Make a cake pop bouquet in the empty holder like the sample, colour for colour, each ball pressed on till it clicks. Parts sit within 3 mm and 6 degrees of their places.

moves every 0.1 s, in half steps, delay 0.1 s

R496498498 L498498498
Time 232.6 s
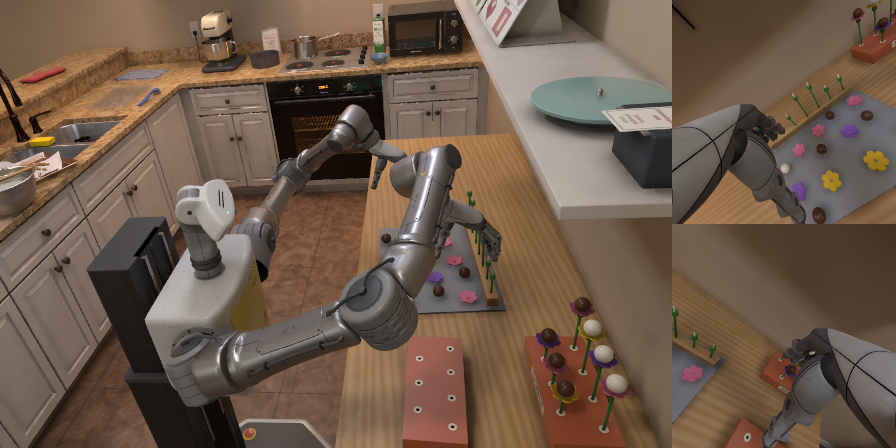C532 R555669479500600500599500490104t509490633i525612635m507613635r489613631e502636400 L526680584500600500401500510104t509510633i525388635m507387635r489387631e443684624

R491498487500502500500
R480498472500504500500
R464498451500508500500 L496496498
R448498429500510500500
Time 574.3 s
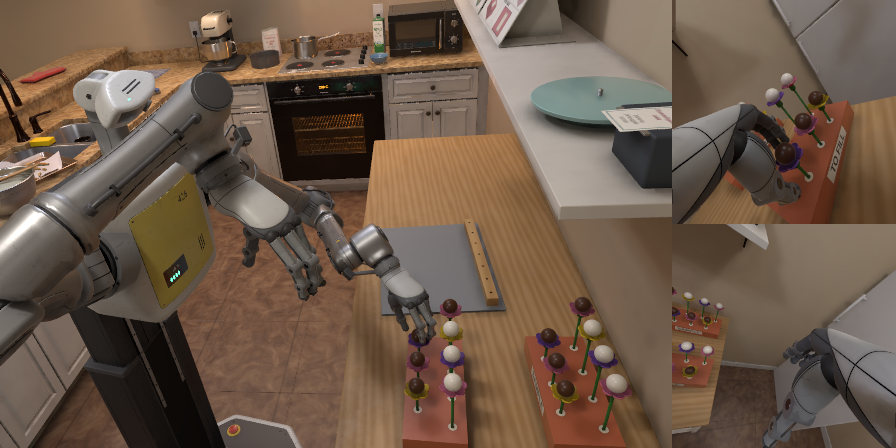C532 R470606393500600500581500441104t509490633i525612635m507613635r489613631e406569334 L524712463517595476445530578059t512487634i526411635m507411636r489457571e464685573

L500480496
L498466498
L496450496
L495438492
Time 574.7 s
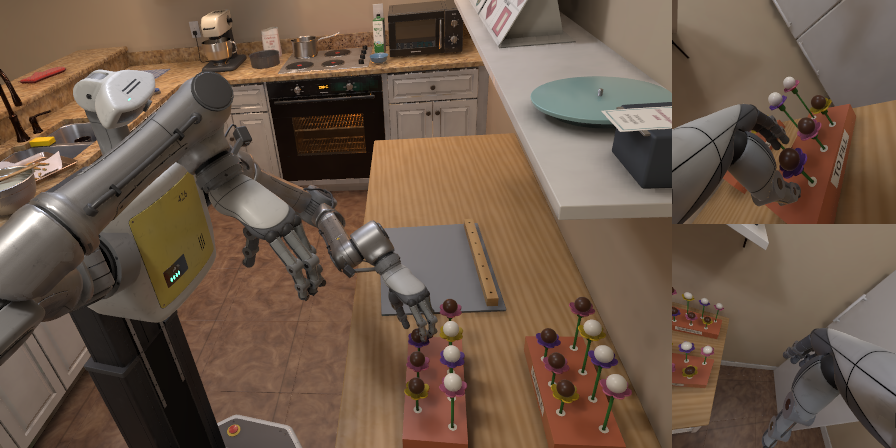C532 R470606393500600500581500441104t509490633i525612635m507613635r489613631e406569334 L524707462517595476445530578059t512487634i526411635m507411636r489457571e467683573

L494430475
L490434459
L485448446
L483468442
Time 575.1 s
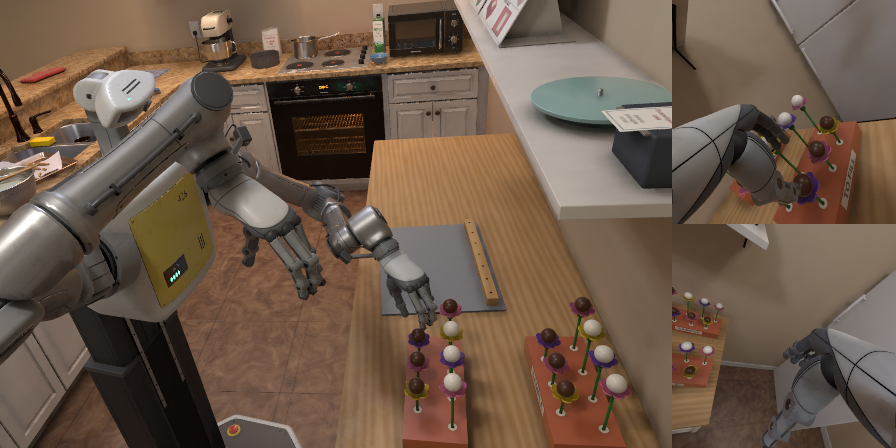C532 R470606393500600500581500441104t509490633i525612635m507613635r489613631e406569334 L523693455517595476445530578059t512487634i526411635m507411636r489457571e475680565

L486496449
L489524463
L492552481
L495568494
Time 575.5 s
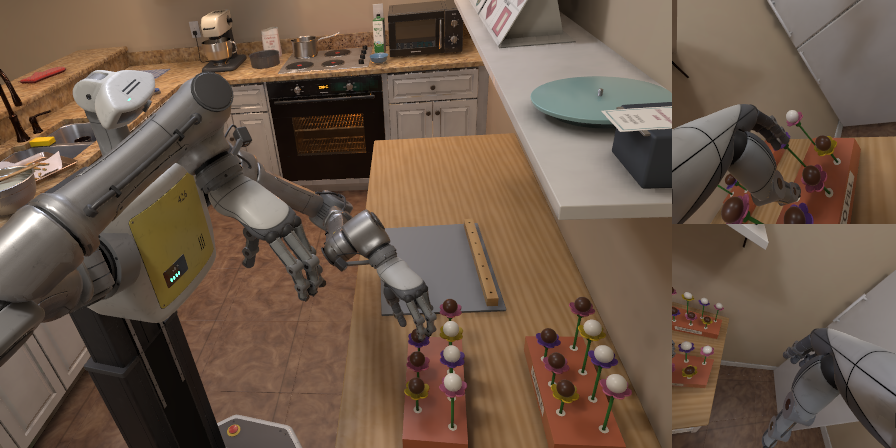C532 R470606393500600500581500441104t509490633i525612635m507613635r489613631e406569334 L521695445517596476445530578059t512487634i526411635m507411636r489457571e475685557

L496560500
L498542502
L498520500
hold
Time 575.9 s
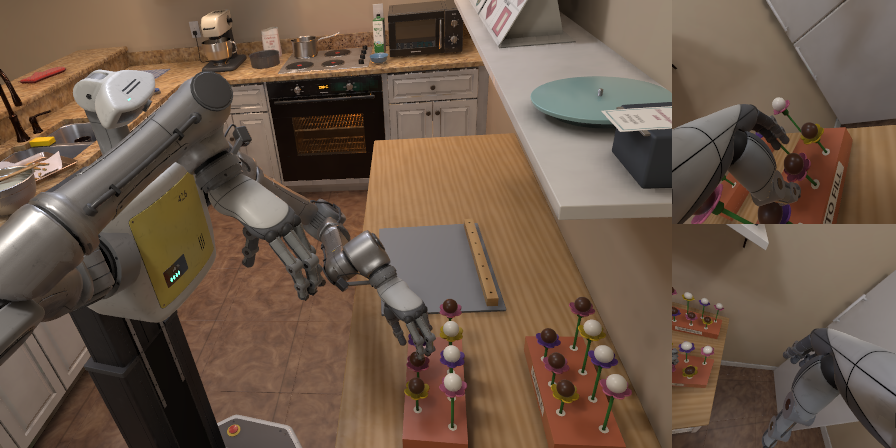C532 R470606393500600500581500441104t509490633i525612635m507613635r489613631e406569334 L521706445517595476445530578059t512487634i526411635m507411636r489457571e471689557

hold
hold
L505500494t501496500i500502500m500502500
L511502489t501493500i500505500m500506500
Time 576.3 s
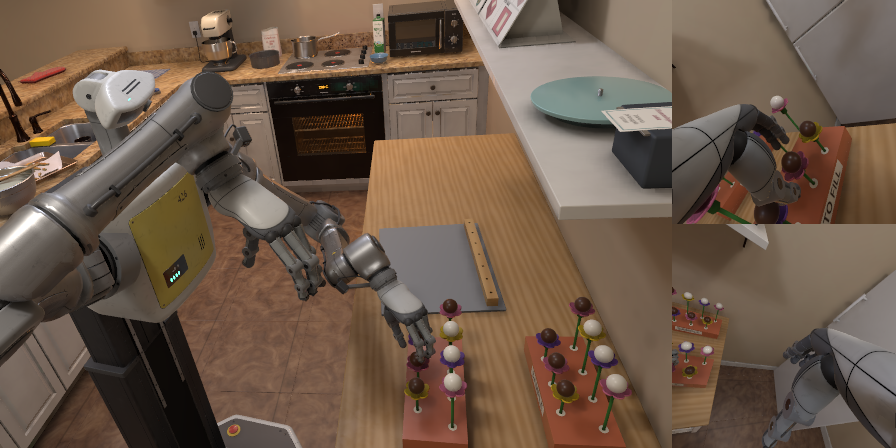C532 R470606393500600500581500441104t509490633i525612635m507613635r489613631e406569334 L521707444517595476445530578058t513486634i526412635m507412636r489457571e471689557

L509504489i500509500m500509500
L505504490t501496500i500510500m500506499
L505502492t501497500i500505500m500506500
L505498492t500497500i500503500m500504500
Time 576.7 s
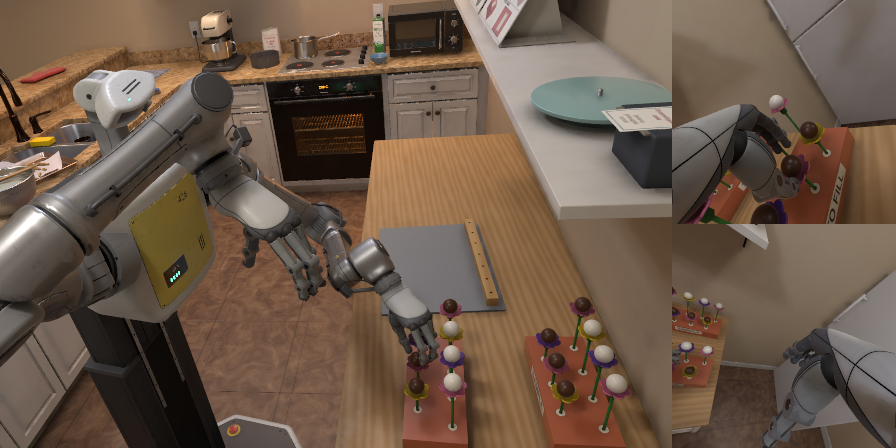C532 R470606393500600500581500441104t509490633i525612635m507613635r489613631e406569334 L523708442517595476445530578042t514480634i526422635m507420635r489457571e472689554

Lt501497500
Lt500500501i500499500m500501500
Lt500497500i500502500m500502500r500500499
Lt500499500i500501500m500501500r501500500
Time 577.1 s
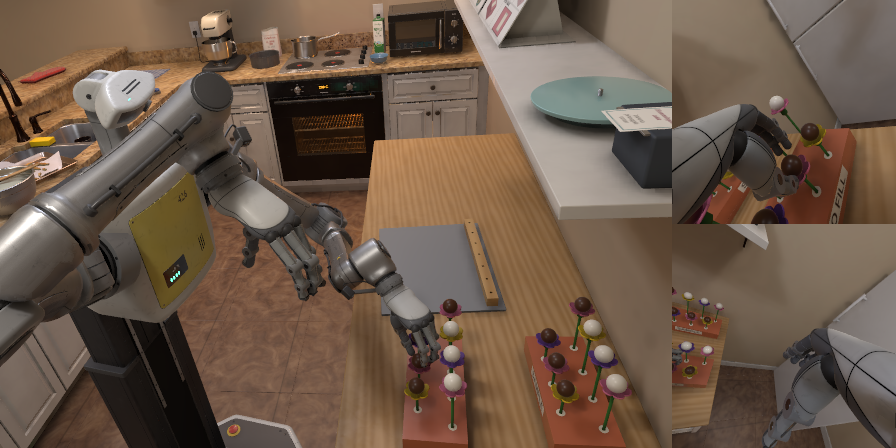C532 R470606393500600500581500441104t509490633i525612635m507613635r489613631e406569334 L523708441517595476445530578036t514476634i526424635m507424635r490457571e472689553

Lt500497499i500501500r501500500
Lt500499500m500499500r500500501
hold
hold
L498498500
L500498498
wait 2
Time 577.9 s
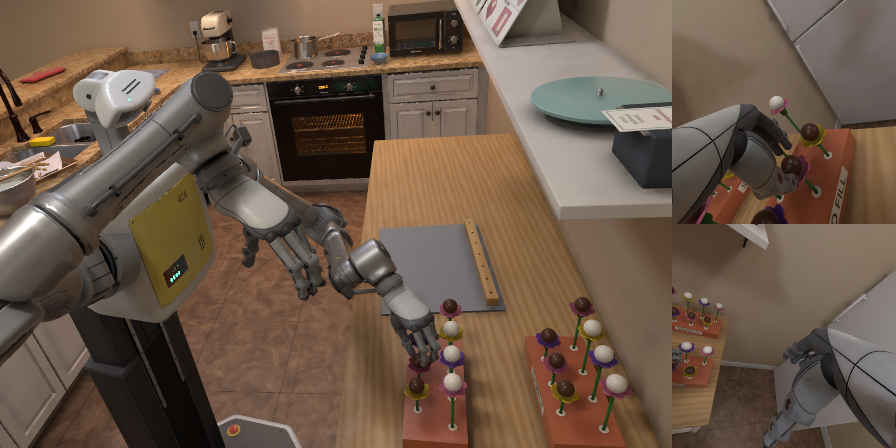C532 R470606393500600500581500441104t509490633i525612635m507613635r489613631e406569334 L524708441517595476445530578036t514475634i526423635m507423635r489457572e472689553

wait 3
L498500500
hold
L498498500
Le508494499
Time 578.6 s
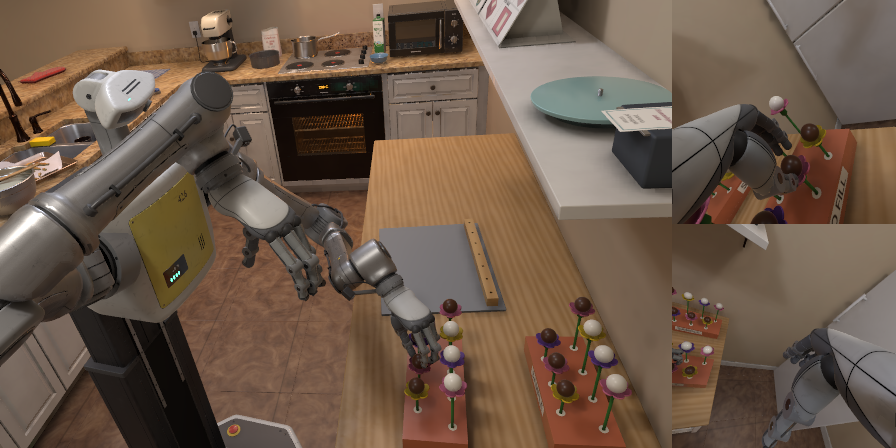C532 R470606393500600500581500441104t509490633i525612635m507613635r489613631e406569334 L524708440517595476445530578036t514475634i526423635m507423635r489457572e472689553

hold
hold
hold
hold
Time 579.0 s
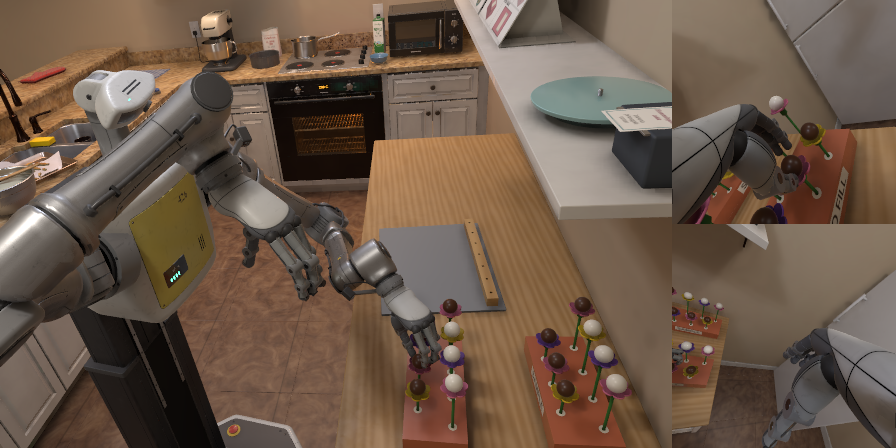C532 R470606393500600500581500441104t509490633i525612635m507613635r489613631e406569334 L524708440517595476445530578036t514475634i526423635m507423635r489457572e473689553

hold
hold
hold
hold
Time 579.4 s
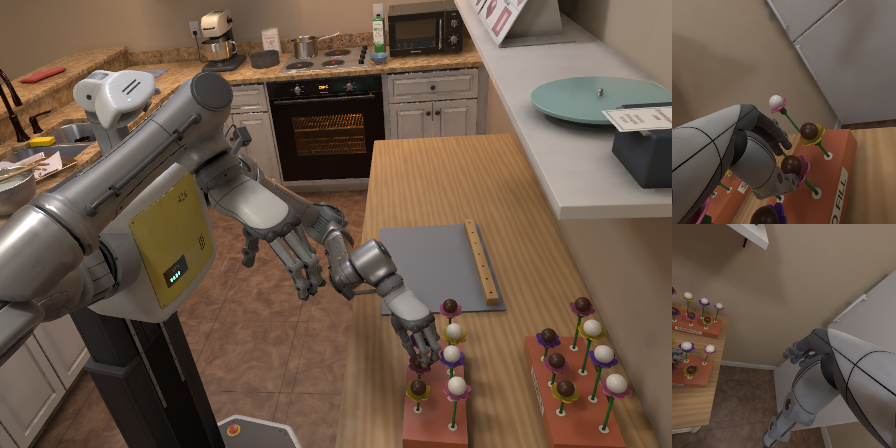C532 R470606393500600500581500441104t509490633i525612635m507613635r489613631e406569334 L524708440517595476445530578036t514475634i526423635m507423635r489457572e473689553

L498498502t499503500i500496500m500496500
L496494504t499507500i500493500m500493500
L496480504t498510500i500490500m500490500
L498468504t499509500i500492500m500492500
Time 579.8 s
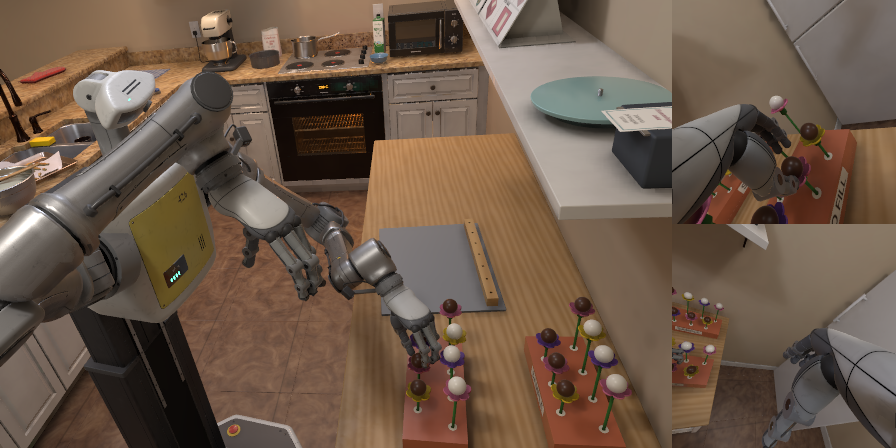C532 R470606393500600500581500441104t509490633i525612635m507613635r489613631e406569334 L523706441517595476445530578049t513481634i526417635m507416635r489457572e474688553

L495474506i500495500m500495500
L493488507
L491510511
L491524513
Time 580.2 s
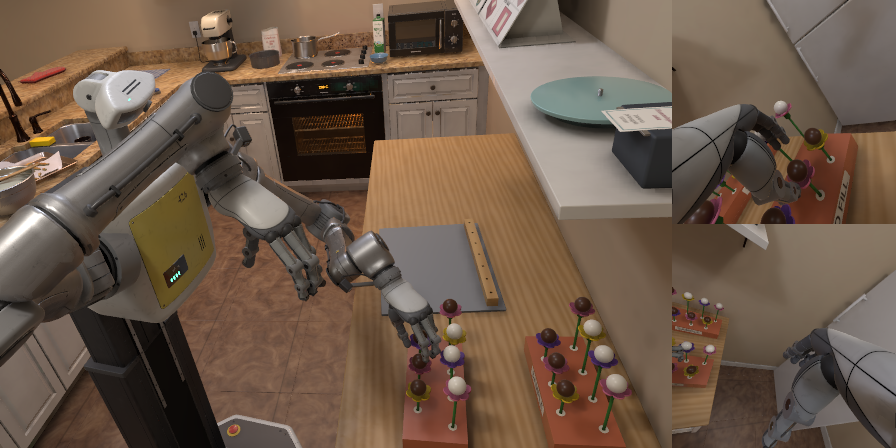C532 R470606393500600500581500441104t509490633i525612635m507613635r489613631e406569334 L522704442517595476445530578059t512487634i526412635m507412635r489457572e474688555

L493518509
hold
hold
L498510500
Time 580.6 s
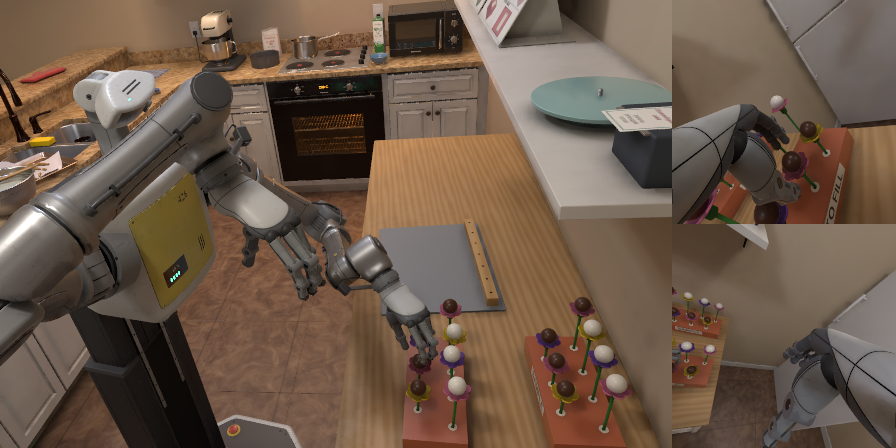C532 R470606393500600500581500441104t509490633i525612635m507613635r489613631e406569334 L522706443517595476445530578059t512487634i526412635m507412635r489457572e472689556

L498520502
L498524504
L495522506
L493512507
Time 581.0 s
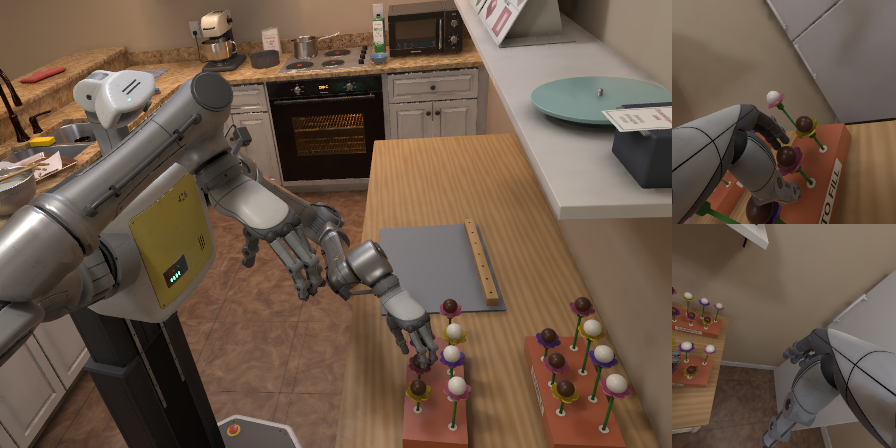C532 R470606393500600500581500441104t509490633i525612635m507613635r489613631e406569334 L521711443517595476445530578059t512487634i526412635m507412635r489457572e470691556

L493502509
L495498508
hold
hold
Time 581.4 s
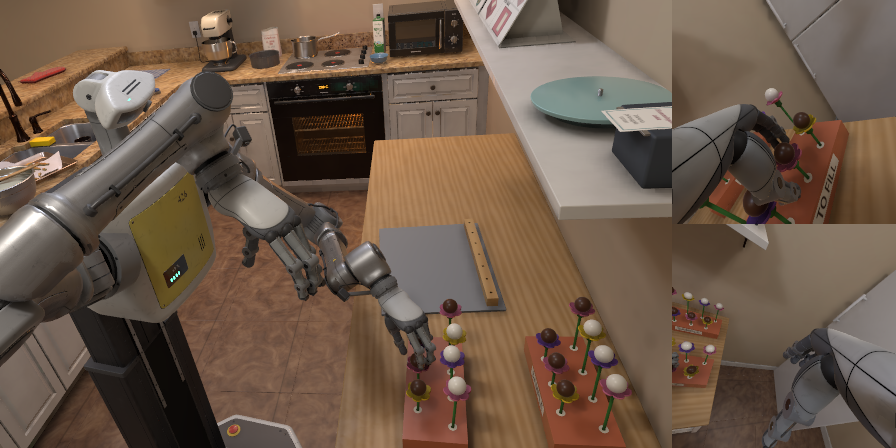C532 R470606393500600500581500441104t509490633i525612635m507613635r489613631e406569334 L521712445517595476445530578059t512487634i526412635m507412635r489457572e469691557

hold
hold
L498498502
L498498504
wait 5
L496498502
hold
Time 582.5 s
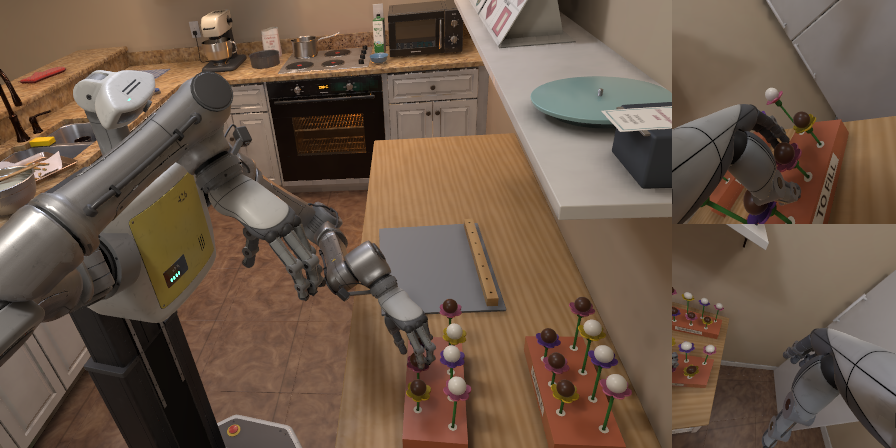C532 R470606393500600500581500441104t509490633i525612635m507613635r489613631e406569334 L521712445517595476445530578059t512487634i526412635m507412635r489457572e468691558

hold
hold
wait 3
L500498498t501495500i500504500m500504500
L502494496t501494500i500505500m500505500
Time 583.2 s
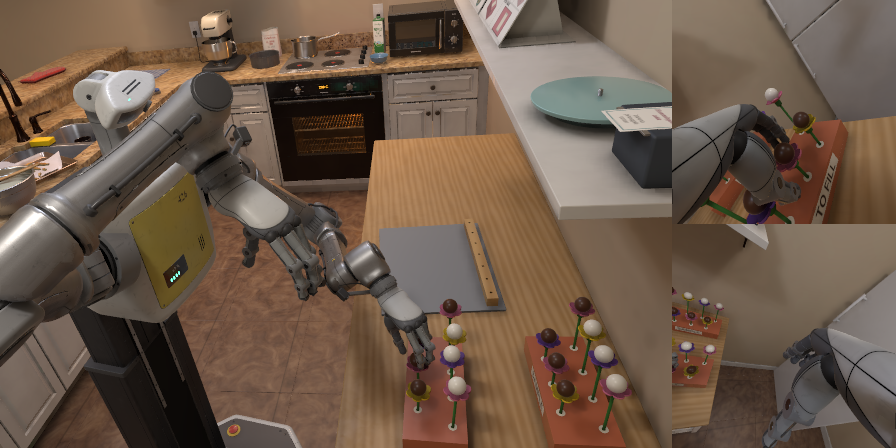C532 R470606393500600500581500441104t509490633i525612635m507613635r489613631e406569334 L520712445517595476445530578059t512487634i526412635m507412635r489457572e468691558

L502480496t501494500i500505500m500505500
L500464500t501496500i500505500m500505500
L500448502t500497499i500502500m500502499r500500499
L501438506t500500499m500501500
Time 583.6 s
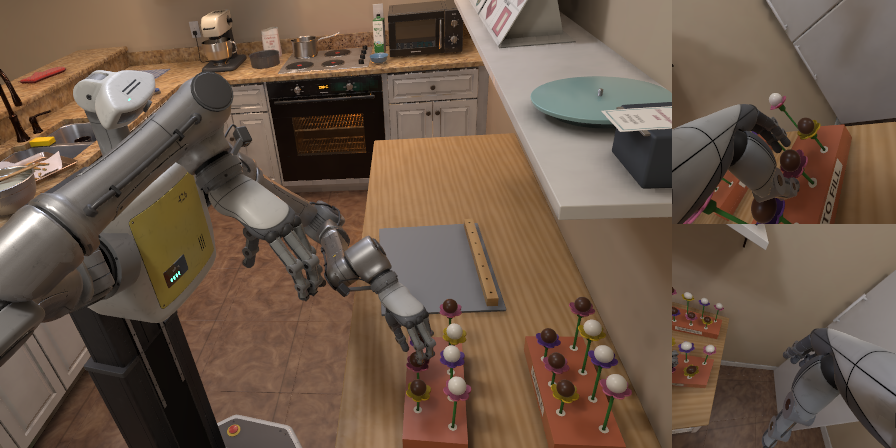C532 R470606393500600500581500441104t509490633i525612635m507613635r489613631e406569334 L521705444517595476445530578045t514479634i526419635m507419635r489457572e472688557

L509432511t500499500i500501500m500501500
L517432518t500497500i500502500m500502500r500500498
L530434529502500500500t500501500i499500500m501500500r500500501
L541444542504500502500t500497500i500502500m500502500r500500499
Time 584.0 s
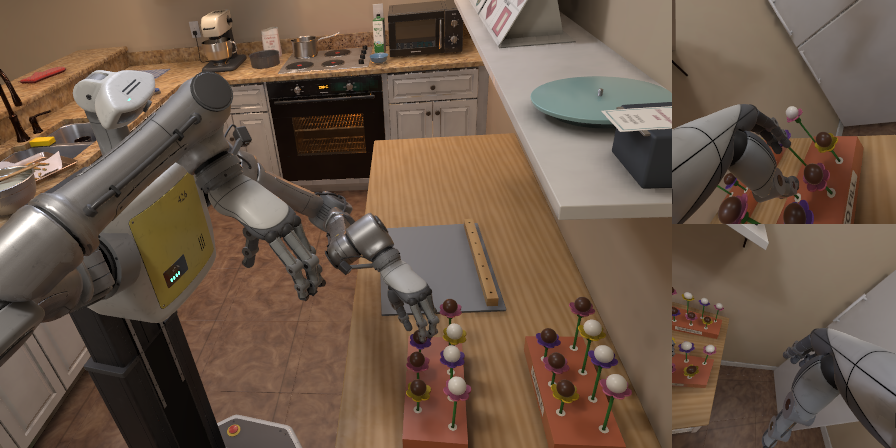C532 R470606393500600500581500441104t509490633i525612635m507613635r489613631e406569334 L524693447517595476445530578042t514478634i526420635m507420635r489457570e477683558

L556458553509500507500t500501500i500500501m500500501r500500501
L565474560517500512500i501500500m499500500
L567488558525500516500m500499500
L562500554527500518500
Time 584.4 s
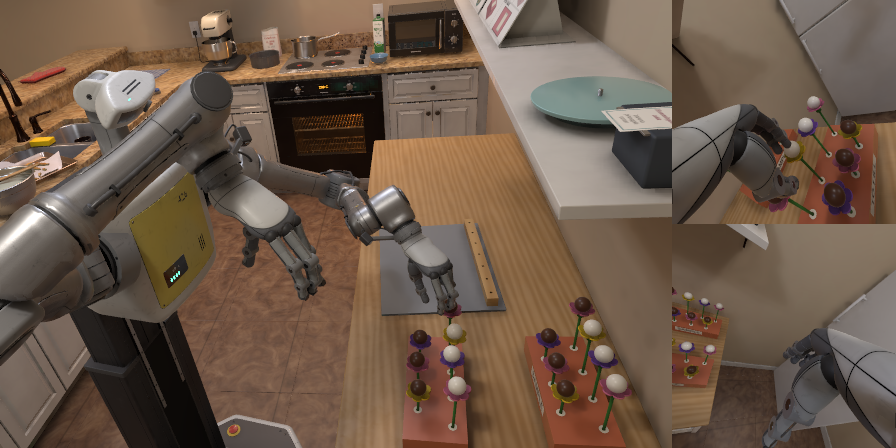C532 R470606393500600500581500441104t509490633i525612635m507613635r489613631e406569334 L538686461509599488443515581043t514479634i526420635m507420635r489457571e487664566

L543510536521500514500
L522516520515500509500i499500500
L507512509510500505500
hold
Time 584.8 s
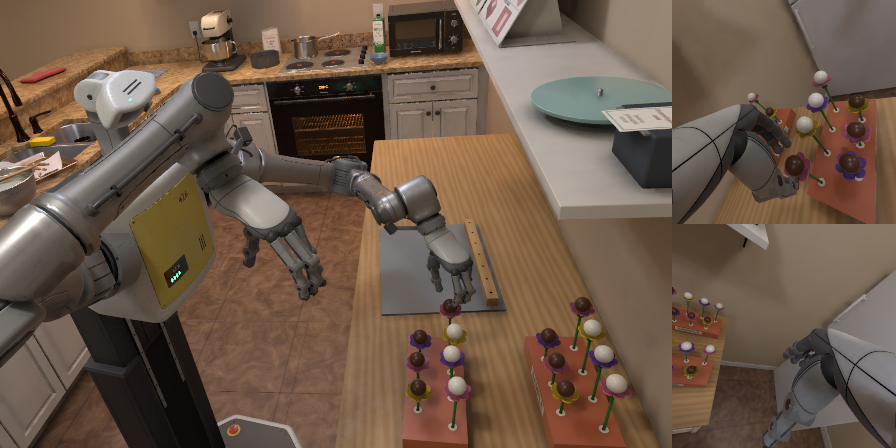C532 R470606393500600500581500441104t509490633i525612635m507613635r489613631e406569334 L544688467501600499442501582043t514479634i526420635m507419635r489457571e491658565

hold
hold
L500510498t500499500i500501500m500502500
L502520496t500500501i501500500m500501500
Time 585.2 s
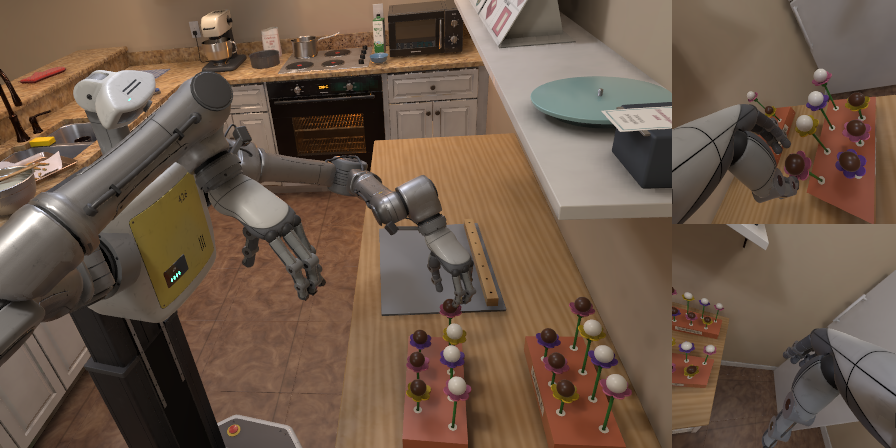C532 R470606393500600500581500441104t509490633i525612635m507613635r489613631e406569334 L545689466501600500442500582043t514479634i525420635m507420635r489457571e491658564

L500526496t500496500i500502500m500502500r500500499
L498522498500500500500t500499500i500501500r500500501
L500514496t500499500i499500500
L505506492t500496500i500502500m500502500r500500499
